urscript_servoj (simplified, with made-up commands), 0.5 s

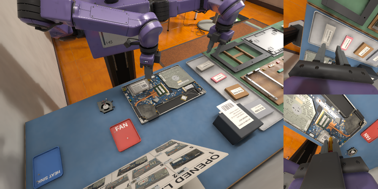R joints 128 7 70 96 -26 -88 45, 401 62 938, 0 0 -100, 85 -53 0, 16. L joints 107 101 90 124 -34 -133 6, 350 429 922, 0 0 -100, 93 37 0, 34. Torso joints 632. Base. Camera 846 -97 1390, -60 16 -78, 31 95 -4
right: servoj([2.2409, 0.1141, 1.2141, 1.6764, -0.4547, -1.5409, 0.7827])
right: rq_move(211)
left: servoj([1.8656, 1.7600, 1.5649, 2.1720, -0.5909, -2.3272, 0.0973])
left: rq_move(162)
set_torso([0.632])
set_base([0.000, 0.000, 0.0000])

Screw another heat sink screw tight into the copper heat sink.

right: servoj([2.1948, 0.1199, 1.2308, 1.6805, -0.5004, -1.5472, 0.6734])
right: rq_move(254)
left: servoj([1.8650, 1.7587, 1.5634, 2.1706, -0.5928, -2.3258, 0.0960])
set_base([0.000, 0.000, -0.0001])
